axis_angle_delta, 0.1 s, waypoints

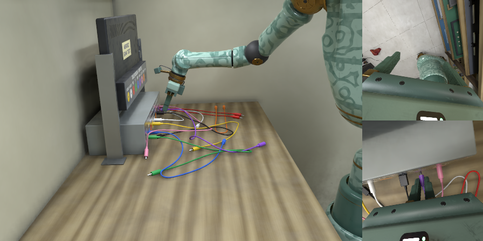R 142 -792 834, 23 -32 -92, -80 -59 0, 11. L 461 242 885, 0 0 -100, 0 -100 0, 110. Base. Camera 1176 181 1230, -72 -62 -31, -64 77 -5

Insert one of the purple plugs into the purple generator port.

right position: 0.6 -0.8 0.0; rotation: -0.82 -0.21 -0.53 0.1; gripper: 0.0
left position: 0.0 0.0 0.0
base: 0.0 0.0 0.0
